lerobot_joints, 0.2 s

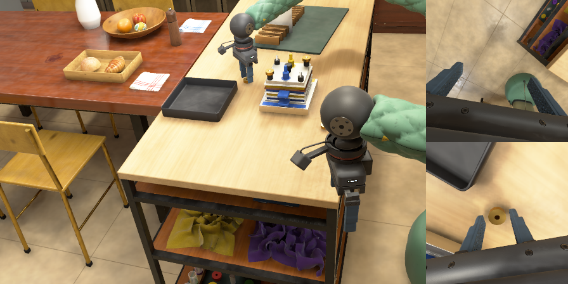R joints 106 52 -109 92 -81 82 12, 841 -373 25, 0 0 -100, 43 -90 0, 42. L joints 142 69 -127 98 108 -100 25, 692 559 261, 0 0 -100, 0 -100 0, 110. Torso joints 462. Base. Camera 859 1207 927, 8 -80 -60, -99 0 -13
{"right_j1.pos": 105.7, "right_j2.pos": 52.4, "right_j3.pos": -109.4, "right_j4.pos": 92.4, "right_j5.pos": -80.9, "right_j6.pos": 82.3, "right_j7.pos": 12.3, "right_grip.pos": 38, "left_j1.pos": 142.0, "left_j2.pos": 68.8, "left_j3.pos": -126.5, "left_j4.pos": 98.3, "left_j5.pos": 108.4, "left_j6.pos": -100.0, "left_j7.pos": 25.4, "left_grip.pos": 100, "t1.pos": 462.2, "forward.pos": 0.0, "left.pos": 0.0, "turn_left.pos": 0.0}

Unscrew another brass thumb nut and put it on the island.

{"right_j1.pos": 107.3, "right_j2.pos": 52.2, "right_j3.pos": -108.6, "right_j4.pos": 93.3, "right_j5.pos": -79.9, "right_j6.pos": 84.3, "right_j7.pos": 17.9, "right_grip.pos": 38, "left_j1.pos": 142.0, "left_j2.pos": 68.9, "left_j3.pos": -126.5, "left_j4.pos": 98.3, "left_j5.pos": 108.4, "left_j6.pos": -100.0, "left_j7.pos": 25.4, "left_grip.pos": 100, "t1.pos": 462.3, "forward.pos": -0.2, "left.pos": 0.1, "turn_left.pos": 0.0}
